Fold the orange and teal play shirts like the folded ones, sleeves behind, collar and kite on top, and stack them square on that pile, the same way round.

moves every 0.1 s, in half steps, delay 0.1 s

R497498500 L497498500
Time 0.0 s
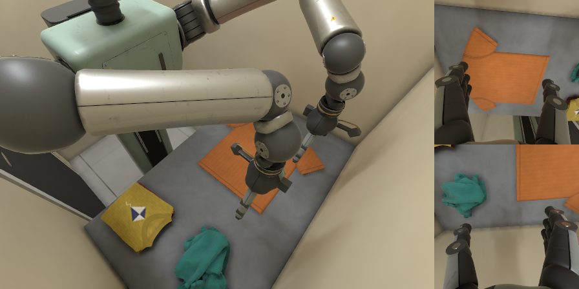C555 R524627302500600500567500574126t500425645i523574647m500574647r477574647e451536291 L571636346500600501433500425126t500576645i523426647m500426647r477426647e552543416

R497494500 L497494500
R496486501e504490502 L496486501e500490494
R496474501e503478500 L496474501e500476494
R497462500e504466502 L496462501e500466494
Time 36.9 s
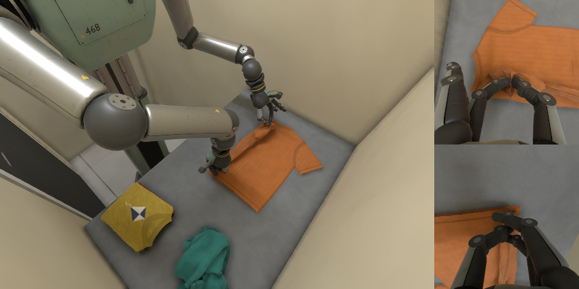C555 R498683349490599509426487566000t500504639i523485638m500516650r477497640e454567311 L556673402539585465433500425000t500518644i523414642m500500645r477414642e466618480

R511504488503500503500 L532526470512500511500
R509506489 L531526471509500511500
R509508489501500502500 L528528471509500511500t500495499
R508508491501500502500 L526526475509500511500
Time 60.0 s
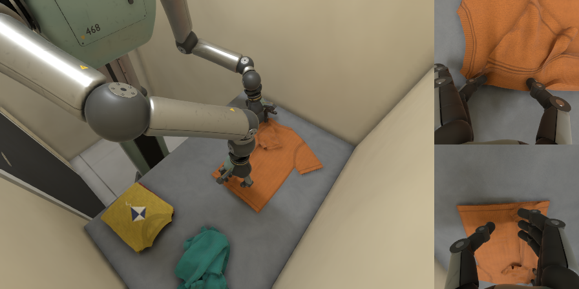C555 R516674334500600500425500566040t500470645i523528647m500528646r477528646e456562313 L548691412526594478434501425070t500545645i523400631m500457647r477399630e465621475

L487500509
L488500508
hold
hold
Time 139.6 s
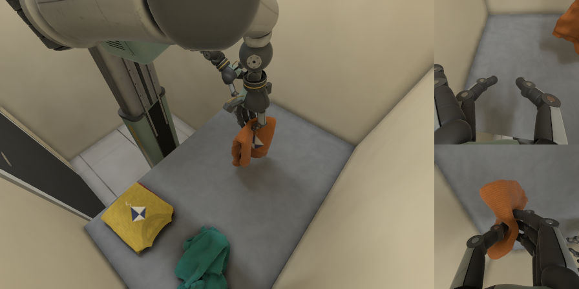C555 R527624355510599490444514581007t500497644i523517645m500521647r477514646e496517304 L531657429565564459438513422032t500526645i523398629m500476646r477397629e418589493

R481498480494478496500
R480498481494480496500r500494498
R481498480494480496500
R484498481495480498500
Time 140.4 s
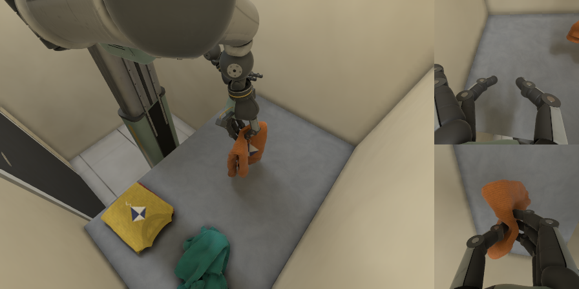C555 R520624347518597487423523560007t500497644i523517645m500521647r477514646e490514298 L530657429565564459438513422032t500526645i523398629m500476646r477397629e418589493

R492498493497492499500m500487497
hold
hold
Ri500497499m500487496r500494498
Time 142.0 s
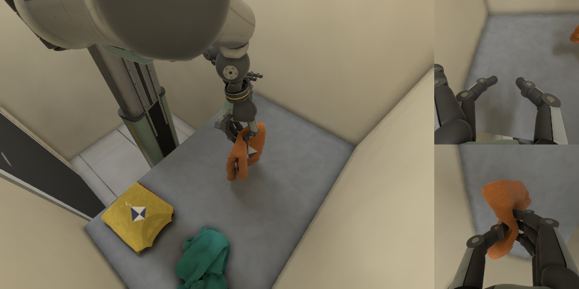C555 R519624345519597486420524556006t500497644i523517645m500521648r477513646e489514297 L530657429565564459438513422032t500526645i523398629m500476646r477397629e418589493

R505498502 B497500497
R508498503501498497500 B496500496
R512498503 B495500495
R514498502500498500500 B494500494
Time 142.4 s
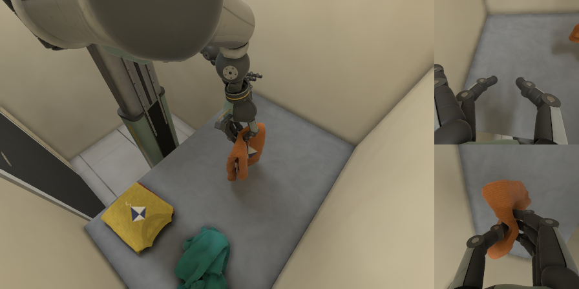C555 R519624345520597486420524555006t500497644i523517645m500521648r477513646e487514297 L530657429564564459438513423032t500526645i523398629m500476646r477397629e418589494

R517500503500496500500 B493500493
R520500504500496500500 B492500492
R521498502500496500500e505494511 B491500491
R524498503500496500500e508496512 B491500490
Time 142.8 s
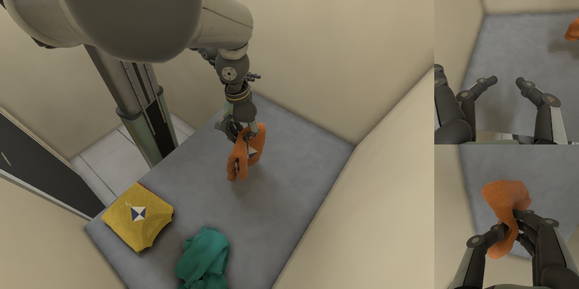C555 R519625345520597487420524556006t500497644i523517645m500521648r477513646e483515298 L527657428564564457436513424032t500526645i523398629m500476646r477397629e417589496

R527498504499496498500 B490500489
R530498504499494498500 B489500488
R532498505500494500500 B488500487
R532496505500494500500 B487500487
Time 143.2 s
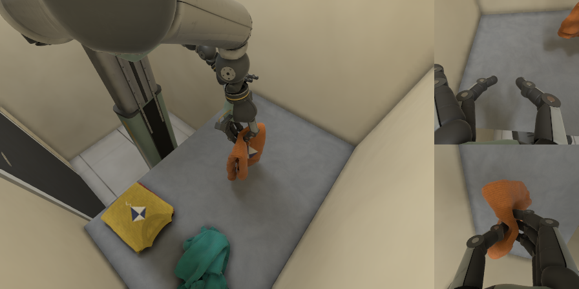C555 R520625345520597486420524555006t500497644i523517645m500521648r477513646e477514301 L524657428562564455433513426032t500526645i523398629m500476646r477397629e416589499

R534498503500494500500 B486500486
R535498505499494498500 B486501485
R538498505499494498500 B486501485
R541498505500494500500 B485500485
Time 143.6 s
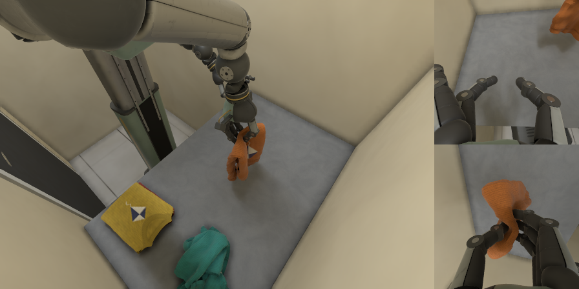C555 R519624345520597486420524555006t500497644i523517645m500521648r477513646e470515304 L519657427560564453430513429032t500526645i523398629m500476646r477397629e414589502

R542500506500494500500 B484500484
R542500506502494499500 B484500483
R542498505502492499500 B483500482
R542496505499492498500 B483500482
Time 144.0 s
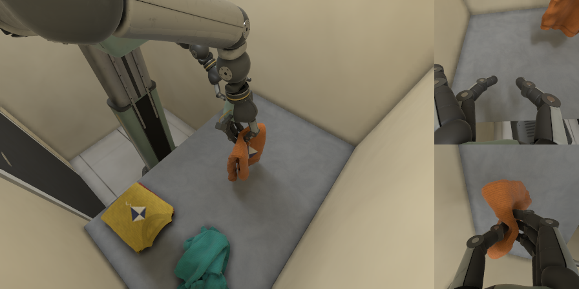C555 R520625345520597486420524556006t500497644i523517645m500521648r477513646e462517309 L514657426558564450427513433032t500526645i523398629m500476646r477397629e413589507

R543498506499494498500 B483501483
R545498507500494500500e524504527 B483501483
R548498507500492500500e523500528 B483500482
R546498507499492498500 B483500482
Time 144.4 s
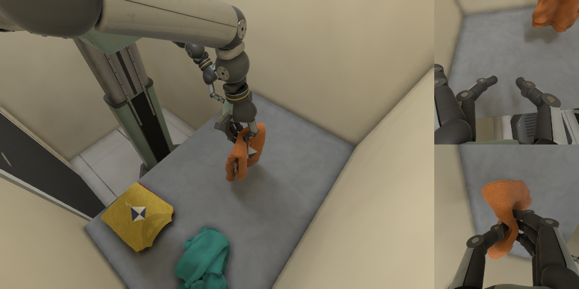C555 R519625345520597486420524556006t500497644i523517645m500521648r477513646e455518316 L508657426555564447424513437032t500526645i523398629m500476646r477397629e411589511

R544498504499492498500 B483500482
R545498505500492500500 B483500482
R544498505502494499500 B483500482
R542498506500494497500 B483501483
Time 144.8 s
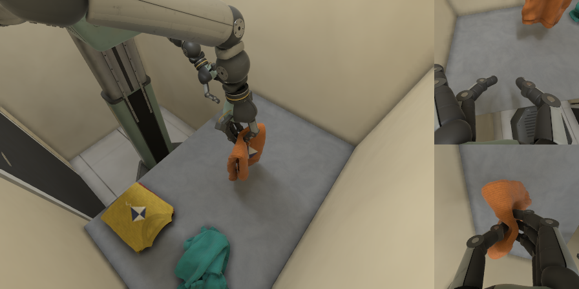C555 R520624345519597486420524555006t500497644i523517645m500521648r477513646e448519324 L502657425552564444420513441032t500526645i523398629m500476646r477397629e410589516

R542498505499492499500 B483501483
R544498506500492500500 B484500483
R544498506500494500500 B485500483
R540498504500494500500 B485500484
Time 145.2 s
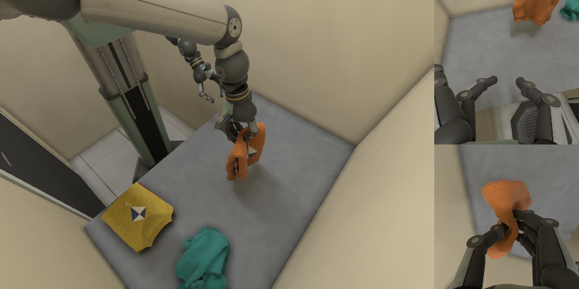C555 R519624345520597486420524555006t500497644i523517645m500521648r477513646e442521333 L496657426549564441417513445032t500526645i523398629m500476646r477397629e409589521

R537498503500494500500 B485500485
R535498504499494499500 B486500486
R534496505499494499500 B486500486
R534498505500494500500 B487500486
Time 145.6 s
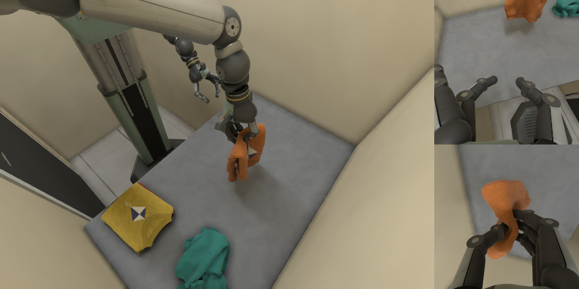C555 R519624345520597486420524556006t500497644i523517645m500521648r477513646e438524342 L491657426546564439415513449032t500526645i523398629m500476646r477397629e408589525

R531498505500496497500 B488500487
R529498504500496497500 B489501488
R526498501500496500500 B489500489
R524498503500496500500 B490500490
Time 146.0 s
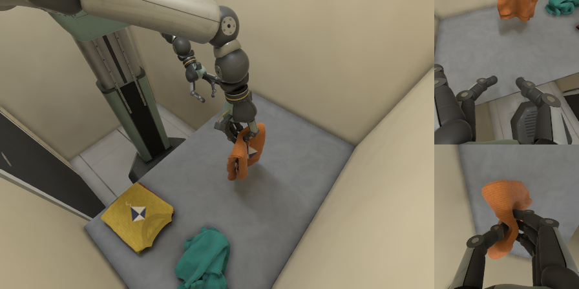C555 R519624345520597486421524556006t500497644i523517645m500521648r477513646e435527350 L486657426544564437413513453032t500526645i523398629m500476646r477397629e408589529

R521498503500496500500 B491500491
R517498501498496499500 B492500491
R516498503498496499500 B493500492
R513498500 B494500494
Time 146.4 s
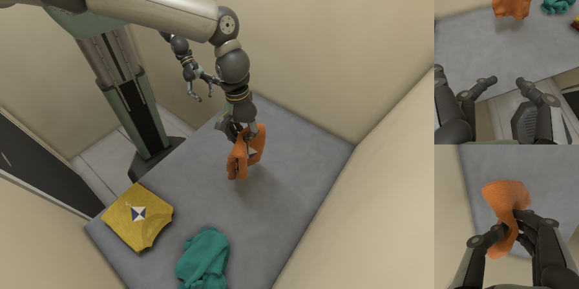C555 R519625345520597486421524556006t500497644i523517645m500521648r477513646e434529358 L483657427542564436411513455032t500526645i523398629m500476646r477397629e408589532

R512498502500498500500 B495500495
R509496502500498500500 B496500496
R504496501 B497500497
R502498501 B498500498
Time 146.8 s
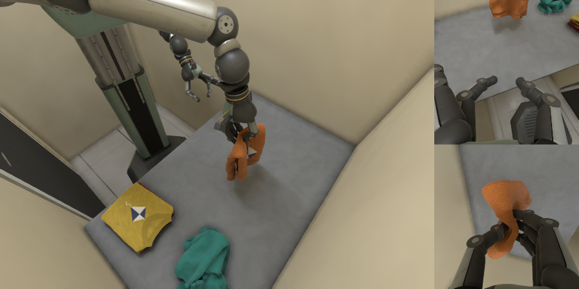C555 R519624345520597486421524556006t500497644i523517645m500521648r477513646e433531363 L481657427541564435411513457032t500526645i523398629m500476646r477397629e408589533

hold
R497498500
hold
hold
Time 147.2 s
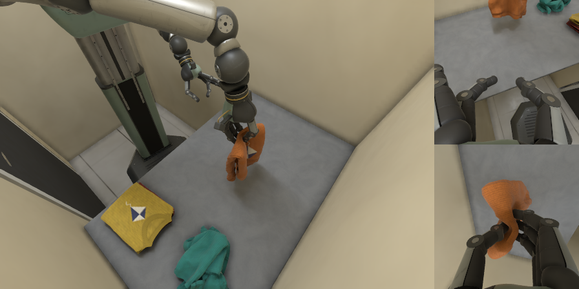C555 R519624345520597486421524556006t500497644i523517645m500521648r477513646e433532364 L481657427540564435411513457032t500526645i523398629m500476646r477397629e408589534

hold
hold
hold
hold
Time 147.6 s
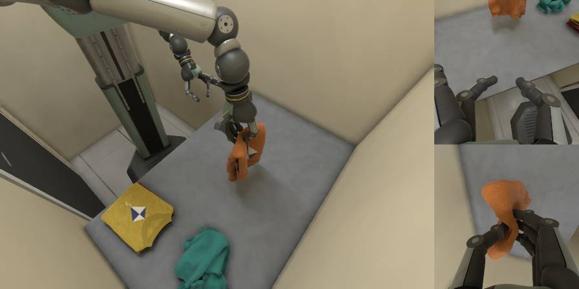C555 R519624345520597486421524556006t500497644i523517645m500521648r477513646e433532364 L481657427540564435411513457032t500526645i523398629m500476646r477397629e407589534

hold
hold
hold
hold
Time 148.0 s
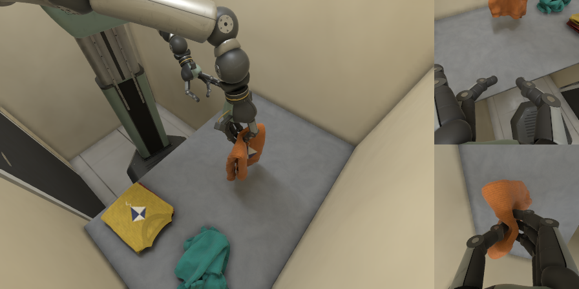C555 R519624345520597486421524556006t500497644i523517645m500521648r477513646e433532364 L481657427540564435411513457032t500526645i523398629m500476646r477397629e408589534

hold
hold
hold
hold
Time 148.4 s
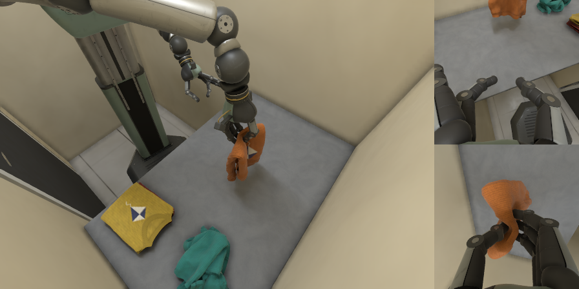C555 R519624345520597486421524556006t500497644i523517645m500521648r477513646e433532364 L481657427540564435411513457032t500526645i523398629m500476646r477397629e408589534

hold
hold
hold
hold
B499501498
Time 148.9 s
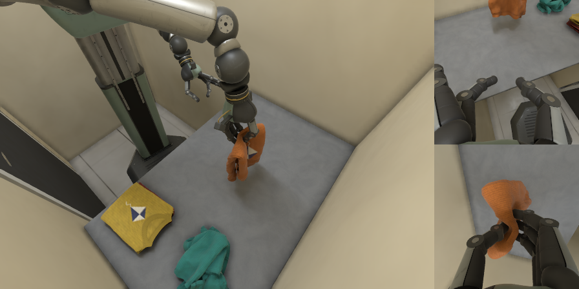C555 R519624345520597486421524556006t500497644i523517645m500521648r477513646e433532364 L481657427540564435411513457032t500526645i523398629m500476646r477397629e408589534

B495506487
B489513469
B483520452
B479525442
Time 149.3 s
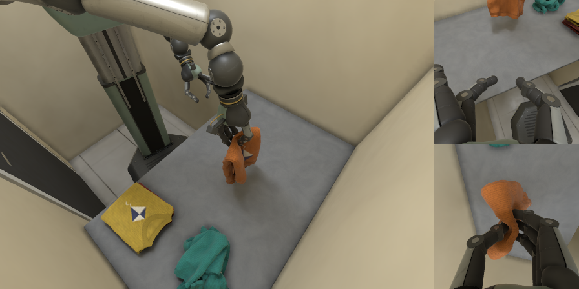C555 R513625341519597485424524561006t500497644i523517645m500521648r477513646e430532366 L480657425536564433408513463032t500526645i523398629m500476646r477397629e412589536

B479526440
B481524444
B485519456
B491510475
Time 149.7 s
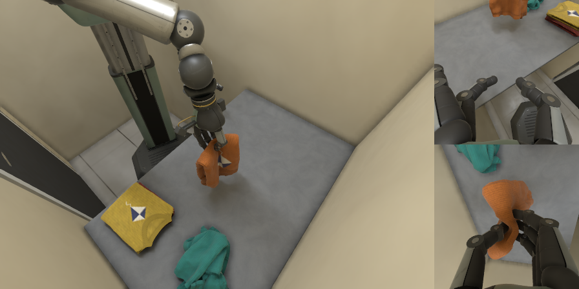C555 R496624337516597481436525573006t500497644i523517645m500521648r477513646e418532374 L478657426524564427403513479032t500526645i523398629m500476646r477397629e429589545

hold
hold
hold
hold
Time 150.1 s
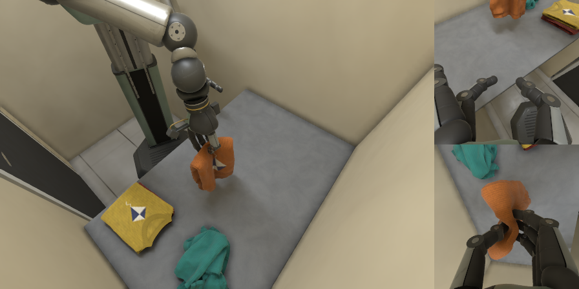C555 R493625334516597481438524574006t500497644i523517645m500521648r477513646e415532376 L477657424522564427403513482032t500526645i523398629m500476646r477397629e434589546

hold
hold
hold
hold
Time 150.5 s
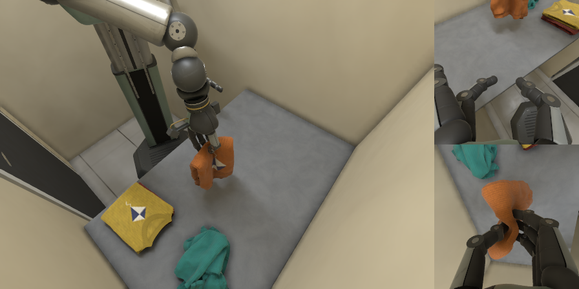C555 R493624335515597481438524574006t500497644i523517645m500521648r477513646e415532376 L477657425522564427403513482032t500526645i523398629m500476646r477397629e434589546

hold
hold
hold
R493498497497498497500
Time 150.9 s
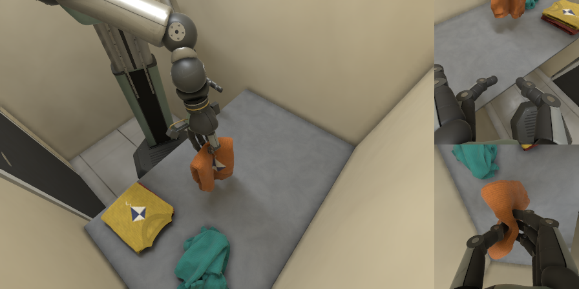C555 R493624335515597481438524574006t500497644i523517645m500521648r477513646e415532376 L477657424522564427403513482032t500526645i523398629m500476646r477397629e434589546

R487496490492494492500
R482496481491492490500e454494456
R479494478490492487500e452498455
R480494476489492486500
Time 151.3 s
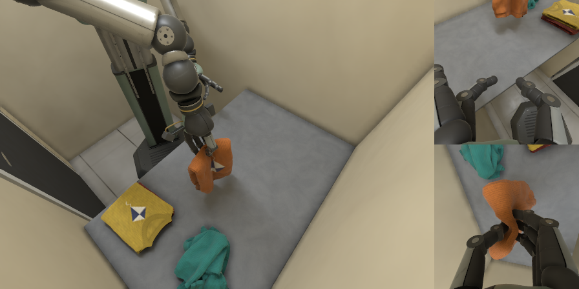C555 R491624332522595477436531570006t500496644i523517645m500521648r477513646e409530370 L477657425522564427403513482032t500526645i523398629m500476646r477397629e434589546

R482494477489490486500
R481494479489490486500
R480494476487490485500
R478496475487490485500
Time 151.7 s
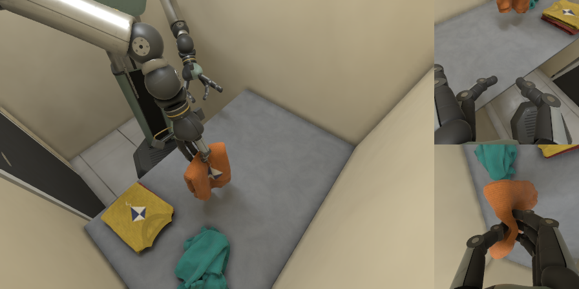C555 R488623326533590471435544562006t500496644i523517645m500521648r477513646e398528362 L477657424522564427403513482032t500526645i523398629m500476646r477397629e434589546

R478496475487490484500
R478496475487490484500
R478496475489490486500
R479496478488490488500
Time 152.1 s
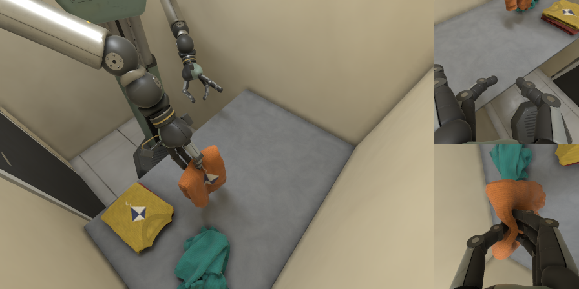C555 R484623320545582465437557553006t500496644i523517645m500521647r477513646e387527356 L477657424522564427403513482032t500526645i523398629m500476646r477397629e434589546

R483496479488490488500
R486496483490492487500
R487498485493494491500
R491498492496496494500
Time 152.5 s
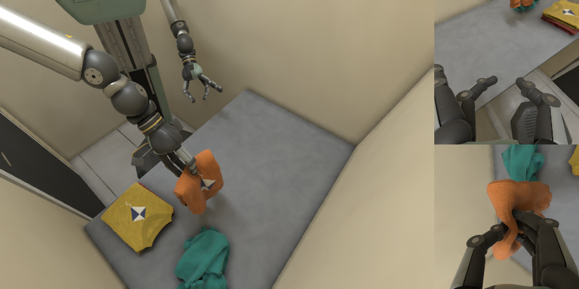C555 R481622316554575462439566544006t500496644i523517645m500521647r477513646e378528352 L477657424522564427403513482032t500526645i523398629m500476646r477397629e434589546

hold
hold
hold
hold
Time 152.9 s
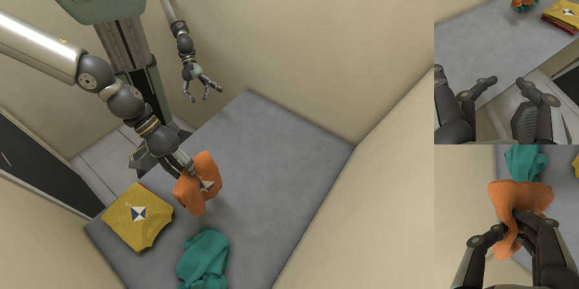C555 R480622315555574462439567543006t500496644i523517645m500521647r477513646e376528351 L477657424522564427403513482032t500526645i523398629m500476646r477397629e434589546

hold
R499496502
hold
hold
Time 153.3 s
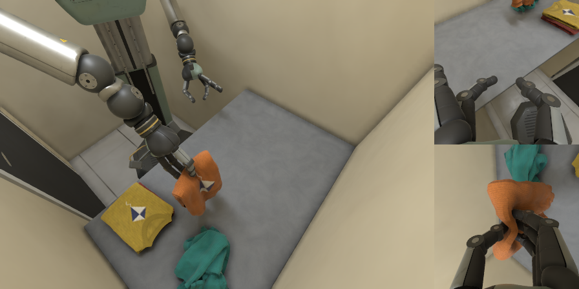C555 R480622315555574462439567543006t500496644i523517645m500521647r477513646e376528351 L477657424522564427403513482032t500526645i523398629m500476646r477397629e434589546

hold
hold
hold
hold
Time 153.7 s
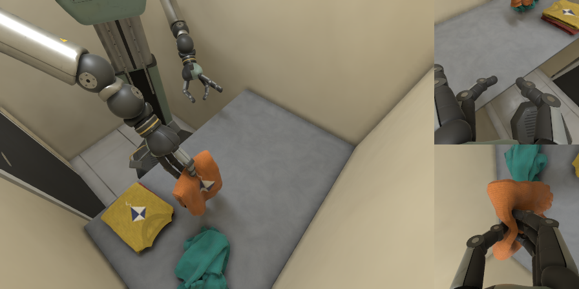C555 R480622315555574462439567543006t500496644i523517645m500521647r477513646e376528351 L477657424522564427403513482032t500526645i523398629m500476646r477397629e434589546

hold
hold
hold
hold
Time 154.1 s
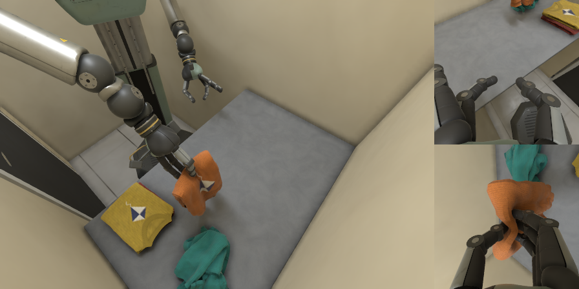C555 R480622315555574462439567543006t500496644i523517645m500521647r477513646e376528351 L477657424522564427403513482032t500526645i523398629m500476646r477397629e434589546

hold
hold
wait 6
Re490522493
R498498504e473552486
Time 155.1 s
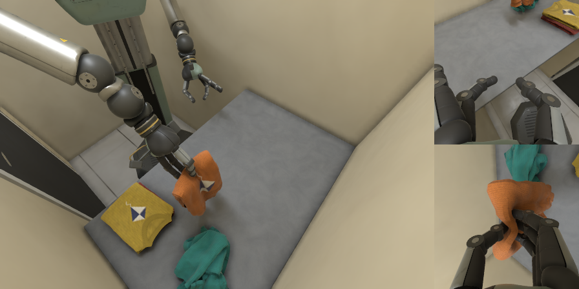C555 R480622315555574462439567542006t500496644i523517645m500521647r477513646e376528351 L477657424522564427403513482032t500526645i523398629m500476646r477397629e434589546

Re467568486
R497498501e471572492 Le500504500
Re476570496
Re480568500
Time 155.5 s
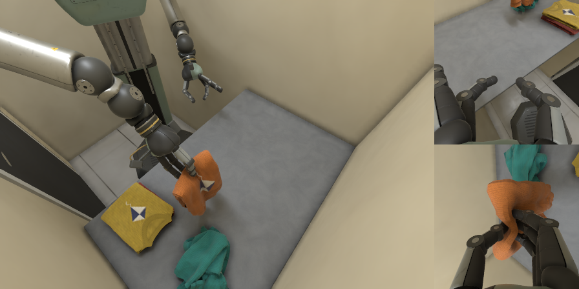C555 R480622315555574462439567543006t500496644i523517645m500521647r477513646e370541349 L477657424522564427403513482032t500526645i523398629m500476646r477397629e434590546

Re481576505
Re487576510
R499496502498500499500e490570513
Re495572517
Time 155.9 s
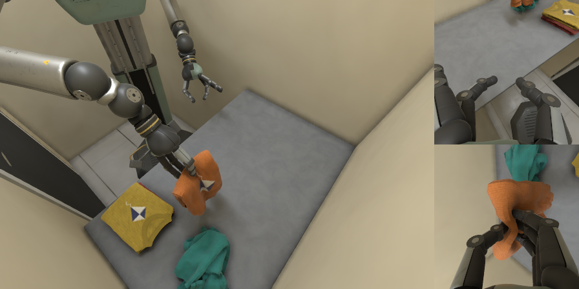C555 R480622315555574462439567543006t500496644i523517645m500521647r477513646e366556350 L477657424522564427403513482032t500526645i523398629m500476646r477397629e434589546

R499498502e500568520
Re505568524
Re507568529
Re510564533
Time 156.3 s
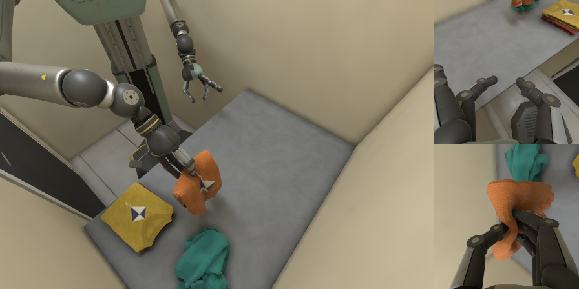C555 R480622315555574462439567542006t500496644i523517645m500521647r477513646e365571354 L477657424522564427403513482032t500526645i523398629m500476646r477397629e434589546

R499496502e515562535
Re518560538
Re521558542
Re524554545
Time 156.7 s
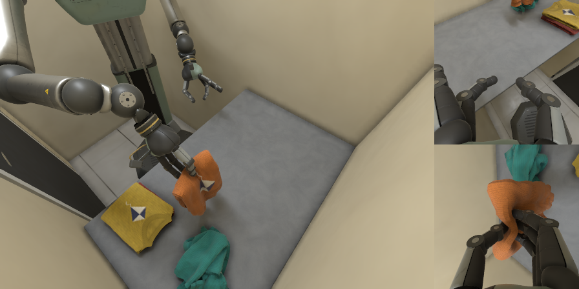C555 R480622315555574462439567543006t500496644i523517645m500521647r477513646e368585361 L477657424522564427403513482032t500526645i523398629m500476646r477397629e434589546

Re525552548
Re527546549
R499496502e530544550
Re530538550
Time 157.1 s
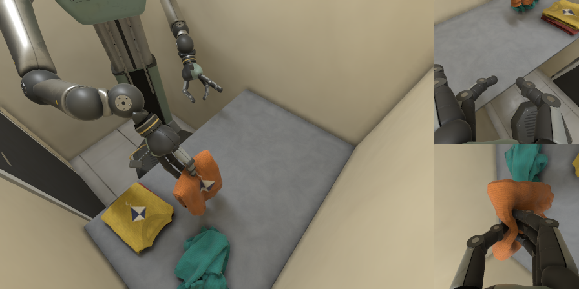C555 R480622315555574462439567543006t500496644i523517645m500521647r477513646e373596372 L477657424522564427403513482032t500526645i523398629m500476646r477397629e434589546

Re530534552
Re529528550
Re520518535
hold
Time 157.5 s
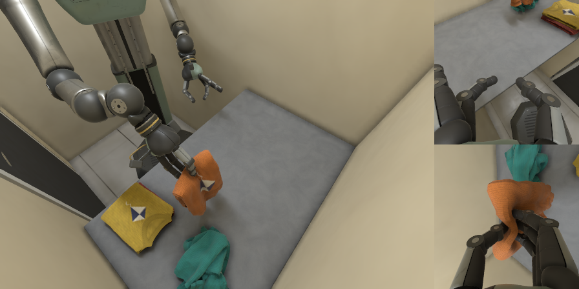C555 R480622315555574463439567543006t500496644i523517645m500521647r477513646e380604383 L477657424522564427403513482032t500526645i523398629m500476646r477397629e434589546

hold
hold
R497498501
L496498494497502501500
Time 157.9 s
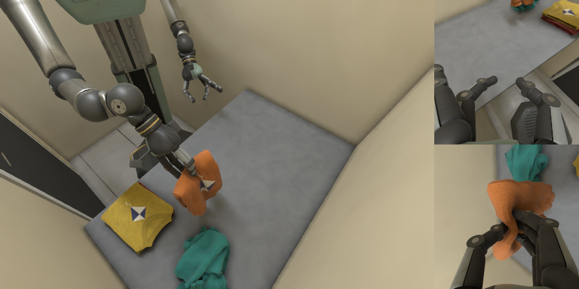C555 R480622315555574462439567543006t500496644i523517645m500521647r477513646e381605385 L477657424522564427403513482032t500526645i523398629m500476646r477397629e434589546

L490498472493504501500
L486500448488508503500
L481500433483510504500
L480500426481512503500
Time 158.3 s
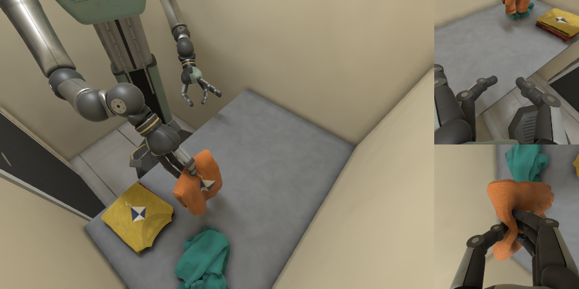C555 R480622315555574462439567542006t500496644i523517645m500521647r477513646e381605385 L475657416518560422402510485032t500526645i523398629m500476646r477397629e436593544

L478500421481512505500
L479500419480512506500
L477500418478512506500
L478500421479512504500
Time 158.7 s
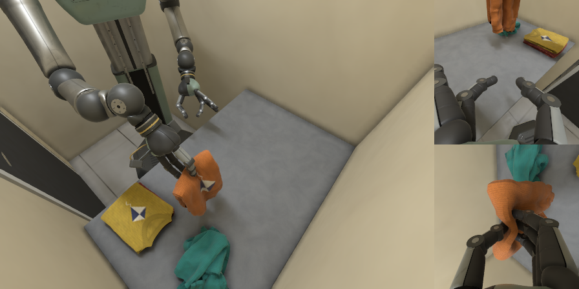C555 R480622315555574462439567542006t500496644i523517645m500521647r477513646e381605385 L471657398509548413400505492032t500526645i523398629m500476646r477397629e442605534

L478500421481512505500
L480500426483512504500
L482500436485510504500
L488498453488508503500
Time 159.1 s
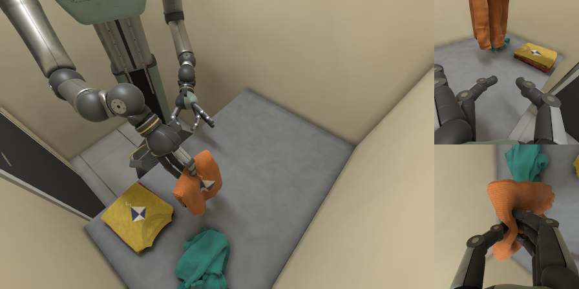C555 R480622315555574462439567542006t500496644i523517645m500521647r477513646e381605385 L466657381500535406400501501032t500526645i523398629m500476646r477397629e447614522

L492498477493504501500
hold
L497498503
hold
